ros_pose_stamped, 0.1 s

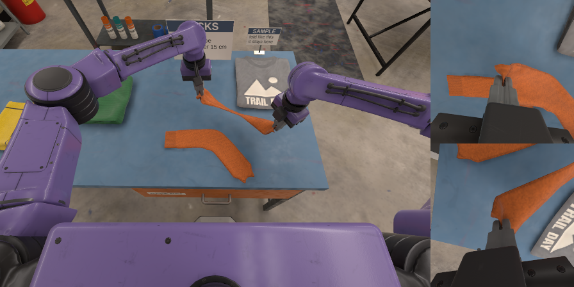R 456 -213 995, 4 3 -100, 85 52 5, 3. L 608 56 996, 0 -5 -100, -2 -100 5, 4. Base. Head 0 63. Camera 113 -1 1534, 45 0 -89, 0 -100 0
right_pose: {position: {x: 0.4559, y: -0.2132, z: 0.9946}, orientation: {x: 0.488, y: 0.872, z: 0.023, w: 0.013}}
right_gripper: {position: 0.0031}
left_pose: {position: {x: 0.6081, y: 0.0559, z: 0.9960}, orientation: {x: 1.000, y: -0.011, z: 0.002, w: 0.026}}
left_gripper: {position: 0.0036}
base: {forward: 0.0000, left: 0.0000, turn_left: 0.000}
head: {pan: 0.000, tilt: 1.100}

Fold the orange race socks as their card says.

right_pose: {position: {x: 0.4505, y: -0.1865, z: 0.9944}, orientation: {x: 0.473, y: 0.881, z: 0.023, w: 0.012}}
right_gripper: {position: 0.0018}
left_pose: {position: {x: 0.5953, y: 0.0860, z: 0.9951}, orientation: {x: 1.000, y: 0.007, z: 0.000, w: 0.026}}
left_gripper: {position: 0.0018}
base: {forward: 0.0001, left: 0.0000, turn_left: 0.000}
